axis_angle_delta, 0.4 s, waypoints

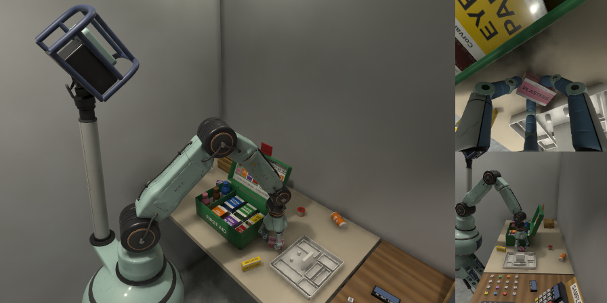R 433 -182 26, 0 0 -100, 51 -86 -1, 38, tips 0 -26 146, 24 13 146, -24 14 146. Base. Camera -263 -696 962, 57 64 -51, 75 -67 -1

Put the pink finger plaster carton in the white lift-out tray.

position: 1.5 -1.3 3.0; rotation: -0.06 -0.15 0.99 0.8; gripper: 2.3; thumb: 0.0 0.4 -0.1; index: -0.7 -0.4 -0.2; middle: 0.7 -0.3 -0.3
base: 0.0 0.0 0.0
